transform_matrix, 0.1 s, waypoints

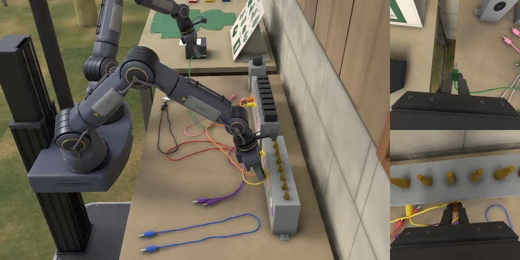R 647 -249 879, 36 0 -93, 0 -100 0, 12. L 433 553 921, 34 0 -94, 0 -100 0, 12. Base. Camera 503 -1189 1741, -5 81 -59, 100 3 -4
right matrix: 0.935 -0.003 0.356 0.647 -0.003 -1.000 -0.002 -0.249 0.356 0.001 -0.935 0.879; gripper: 0.012
left matrix: 0.940 0.003 0.342 0.433 0.005 -1.000 -0.002 0.553 0.342 0.004 -0.940 0.921; gripper: 0.012
base: 0.000 0.000 0.000

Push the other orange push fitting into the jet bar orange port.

right matrix: 0.933 -0.002 0.361 0.647 -0.002 -1.000 -0.001 -0.249 0.361 0.000 -0.933 0.894; gripper: 0.024
left matrix: 0.940 0.003 0.342 0.434 0.004 -1.000 -0.003 0.554 0.342 0.004 -0.940 0.920; gripper: 0.000
